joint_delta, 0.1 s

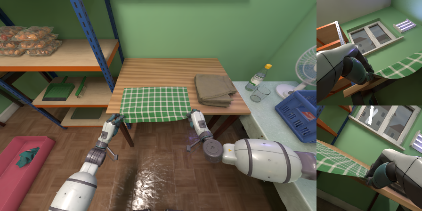R joints 66 63 -91 127 -48 -66 112, 599 -194 790, 69 10 -71, 71 3 70, 0, tips 20 52 153, 30 63 155, 5 61 154. L joints 5 22 -3 108 0 27 20, 597 238 775, 91 -29 -31, -29 11 -95, 0, tips 20 -49 154, 31 -63 155, 4 -58 153. Torso joints 438. Base. Head 0 52. Camera 211 0 1386, 62 0 -78, 0 -100 0

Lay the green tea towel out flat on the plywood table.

R502502501504504500497500t506537482i497473488m502490494 L498500502509501488501500t506463483i497527487m503508495 B500500500
